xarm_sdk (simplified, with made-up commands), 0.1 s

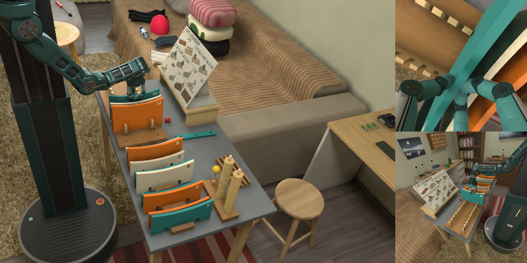R -142 428 953, -4 0 -100, 100 0 -4, 5, tips 0 -19 153, 6 4 148, -5 3 151. Base. Camera 1243 49 2014, -66 36 -66, 39 91 11
arm.set_servo_cartesian([-142.3, 428.1, 953.2, -178.0, -0.2, 90.2])
arm.set_gripper_position(30)
arm.move_thumb(0.0, -19.3, 153.0)
arm.move_index(6.2, 3.6, 147.8)
arm.move_middle(-5.4, 3.1, 151.4)
base.move(0.0, 0.0, 0.0)

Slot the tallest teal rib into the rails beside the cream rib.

arm.set_servo_cartesian([-142.0, 427.1, 940.2, -178.5, -0.3, 90.1])
arm.set_gripper_position(44)
arm.move_thumb(0.0, 4.8, 140.0)
arm.move_index(-9.7, -5.4, 135.9)
arm.move_middle(17.5, -10.8, 132.4)
